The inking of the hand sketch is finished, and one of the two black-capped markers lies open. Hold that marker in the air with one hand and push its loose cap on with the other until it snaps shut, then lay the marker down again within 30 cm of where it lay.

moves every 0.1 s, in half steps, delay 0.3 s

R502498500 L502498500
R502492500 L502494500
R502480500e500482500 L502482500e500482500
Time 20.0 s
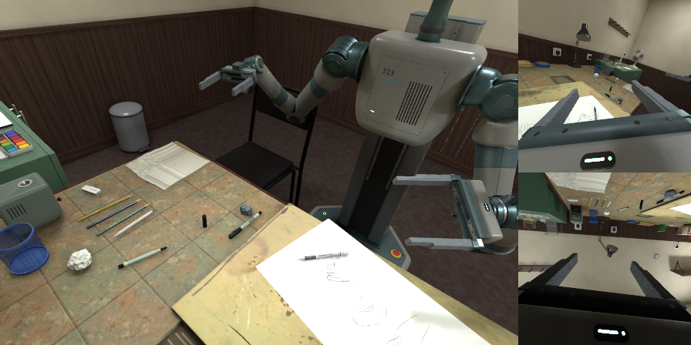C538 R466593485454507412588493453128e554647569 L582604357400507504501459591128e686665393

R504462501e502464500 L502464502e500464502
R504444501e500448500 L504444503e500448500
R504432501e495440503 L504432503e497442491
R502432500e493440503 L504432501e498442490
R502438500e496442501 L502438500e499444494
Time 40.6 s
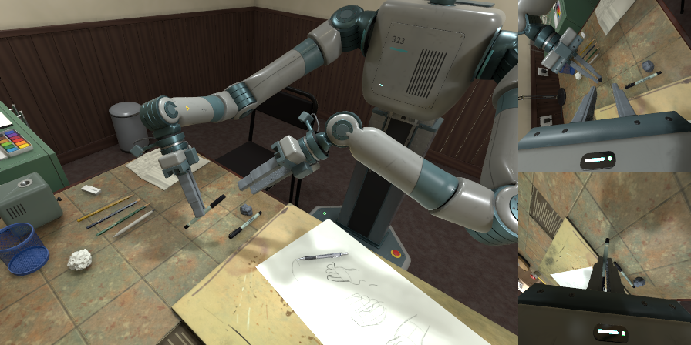C538 R468635375535587464499538592009e487596472 L499614379428570502561562549038e620591343

R438524470507480546500 L590490469489490454500
R436522470507480546500 L587490471488490456500
R436524470507480546500 L573490474491492462500
R436522468508480544500e518480448 L555492482492494471500
R436522468510480544500e522482449 L534494489
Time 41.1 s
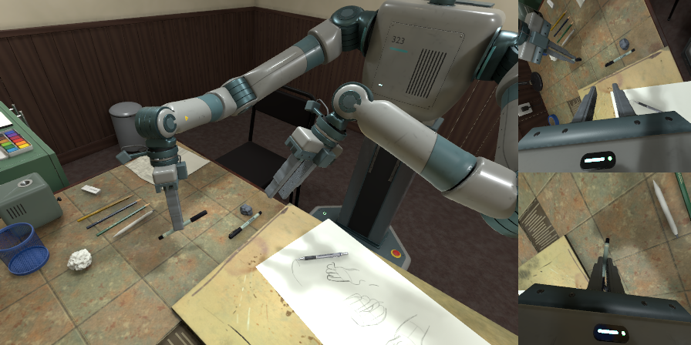C538 R454641369511596473475529592009e486588463 L516612372454588491575544549038e618577338

R438522468509480546500e522486451
R438528468507480546500e523492453
R442536471508482544500
R455546477505486533500
R472552486503490523500
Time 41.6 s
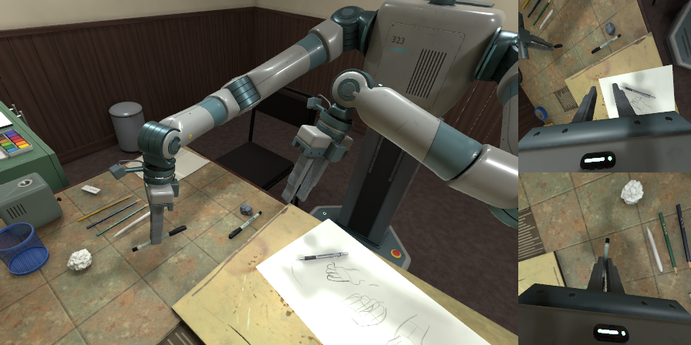C538 R440646362484596479455512589009e489584454 L525611369468594486579534550038e616570336

R487544494
R498532500
R502516502
hold
hold
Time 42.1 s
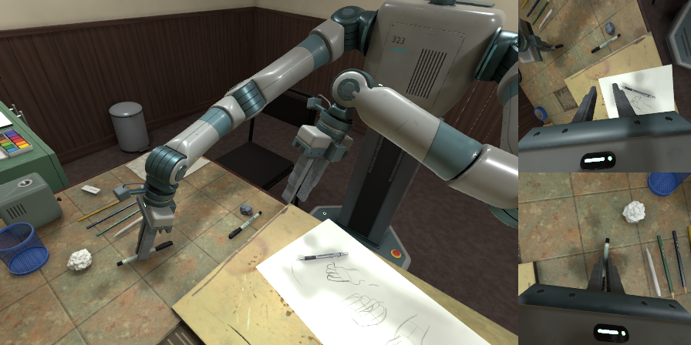C538 R432656358468592480446500584009e493585447 L525611369469594486579534550038e616570336

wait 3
L502500500
hold
hold
R504500501500500500519
hold
hold
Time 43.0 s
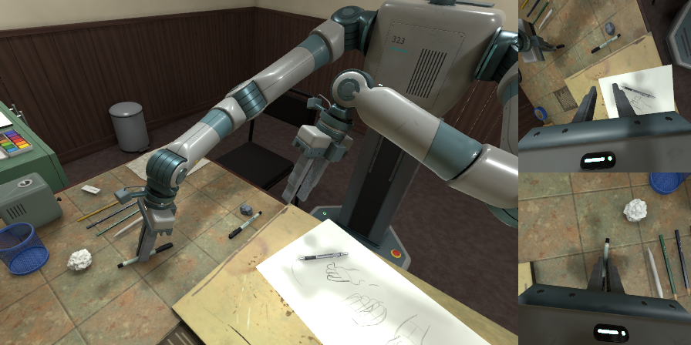C538 R432657358468593480446500584009e494585447 L525611369469594486579534550038e616570336

R502496502
R502490502 L502498502
R504476503
R507452507500500502505
R512422512
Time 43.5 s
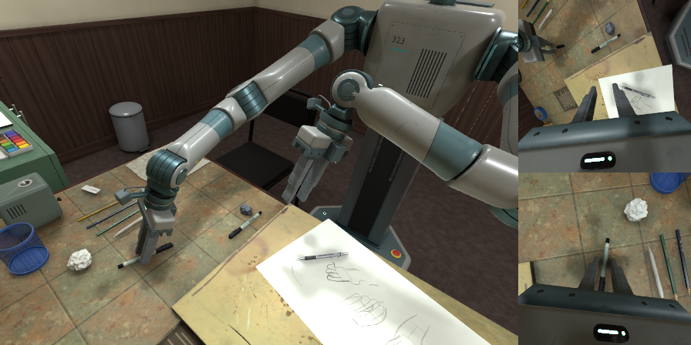C538 R432658358468593480446500584028e494585447 L525611369469594486579534550038e616570336

R525402524500500500500
R539392538e463492555
R545402547e467500558 L502498500
R542424545
R531450533
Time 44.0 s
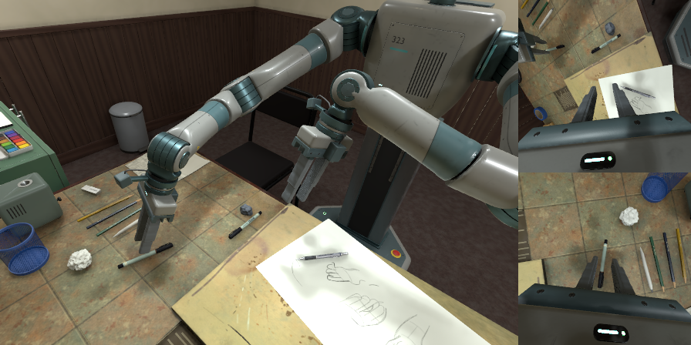C538 R434645360467592480446500584033e490584452 L525611369469594486579534550038e616570336

R520472517
hold
hold
hold
hold
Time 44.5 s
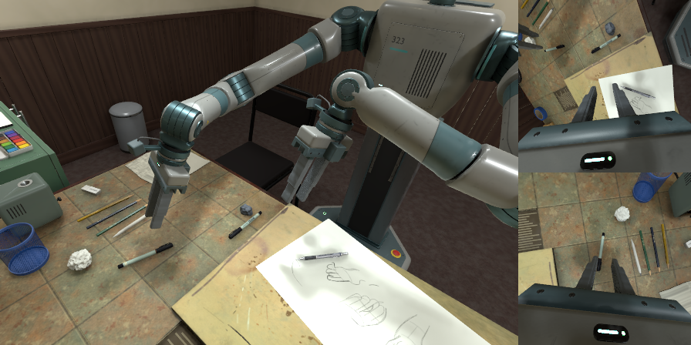C538 R441633367468592479446500584033e484584462 L525611369469594486579534550038e616571336

hold
hold
R502498498
hold
hold
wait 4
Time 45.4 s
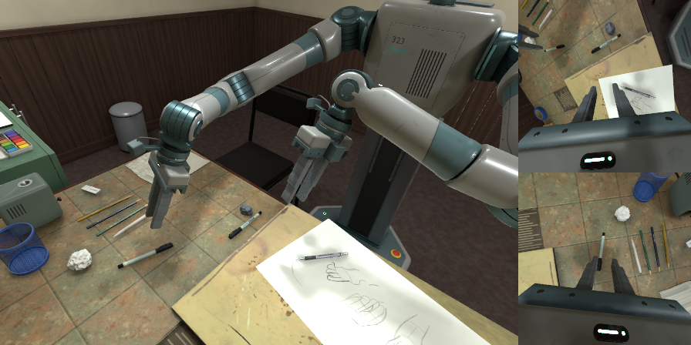C538 R441633367468593480446500584033e484584462 L525611369469594486579534550038e616570336

hold
hold
hold
hold
hold
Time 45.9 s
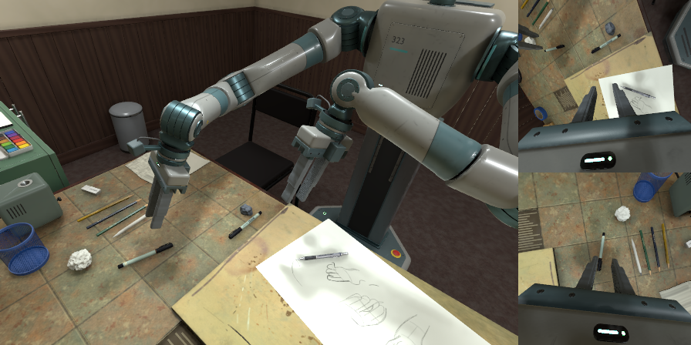C538 R441633367468593480446500584033e484584462 L525611369469594486579534550038e616571336

hold
hold
hold
hold
hold
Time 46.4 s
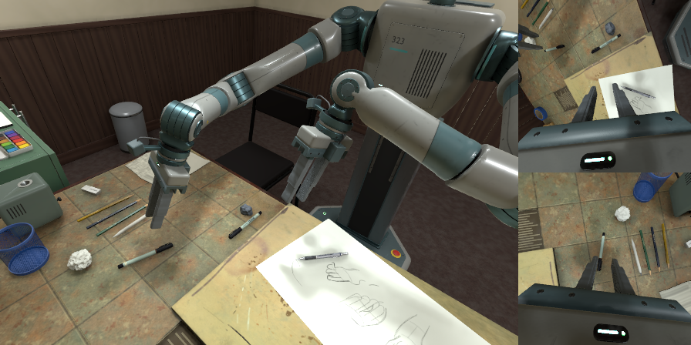C538 R441633367468593480446500584033e484584462 L525611369469594486579534550038e616571336

done
